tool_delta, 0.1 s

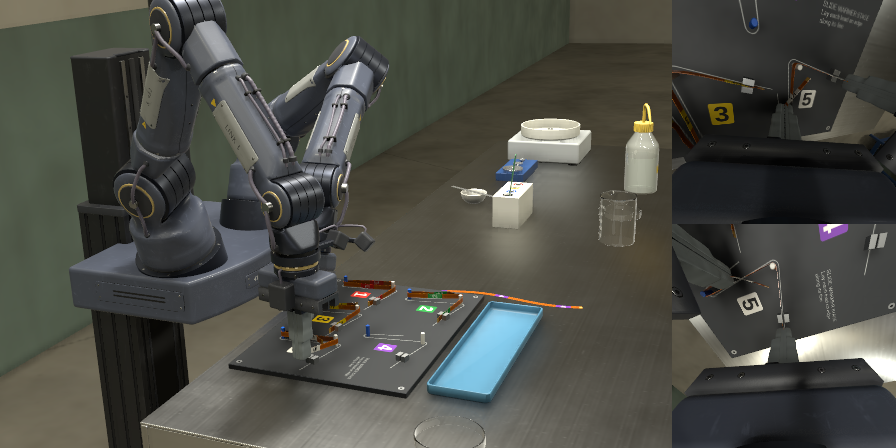R -75 568 1240, 0 100 0, 79 -1 -62, 0. L -77 580 1346, -14 94 -32, -36 -35 -86, 0. Base. Camera 1454, -1 29 96, 100 4 0

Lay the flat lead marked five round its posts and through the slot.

R498500501500500500500 L503500499500501499501 B500500500
